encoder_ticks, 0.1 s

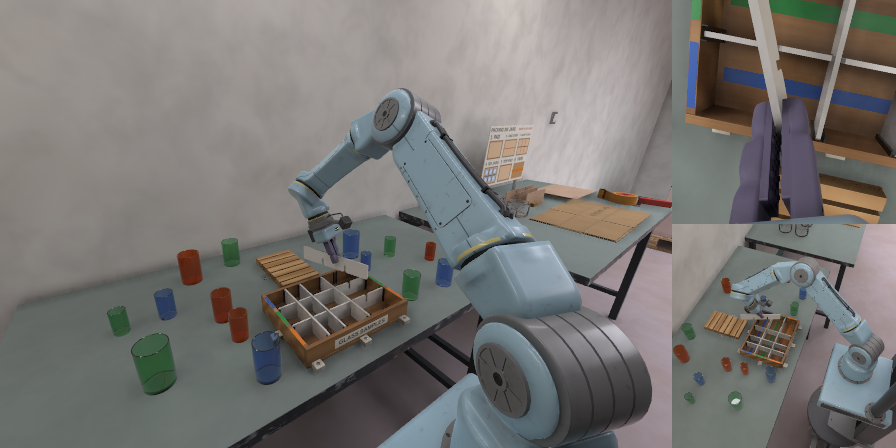R joints 22 52 27 82 -60 94 -35, 577 -97 110, -42 -17 -89, -37 93 -1, 3. Torso joints 521. Base. Camera -4 315 476, 76 -54 -35, -58 -82 1
2294,2643,2355,2982,1368,3121,1647,3,521,0,0,2048

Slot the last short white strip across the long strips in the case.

2346,2620,2377,3052,1414,3082,1749,0,520,0,0,2048
